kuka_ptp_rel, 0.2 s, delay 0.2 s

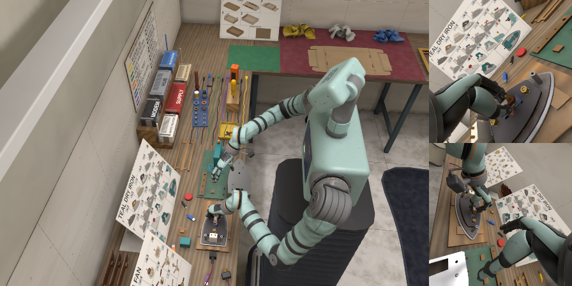R joints 16 42 -38 117 57 -70 29, 374 -132 163, 0 3 -100, 73 68 2, 81, tips 13 -10 103, 20 89 104, 5 90 105. L joints 18 13 -53 91 13 -83 85, 394 34 64, 2 1 -100, -100 2 -2, 12, tips 12 -25 105, 20 -50 105, 6 -50 106. Torso joints 400. Base. Camera 274 881 1487, 9 -67 -74, -99 -12 -1

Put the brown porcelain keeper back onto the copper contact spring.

R: PTP_REL {A1 -7.47, A2 1.84, A3 4.57, A4 1.95, A5 -4.55, A6 3.63, A7 3.99}
L: PTP_REL {A1 -0.09, A2 -0.13, A3 0.44, A4 0.88, A5 0.48, A6 -1.05, A7 -0.28}
L: GRIP(27.5)
L: SET_thumb({thumb_x 0.0, thumb_y 6.5, thumb_z -1.1})
L: SET_index({index_x 0.1, index_y -8.0, index_z 0.1})
L: SET_middle({middle_x 0.1, middle_y -9.9, middle_z -1.0})
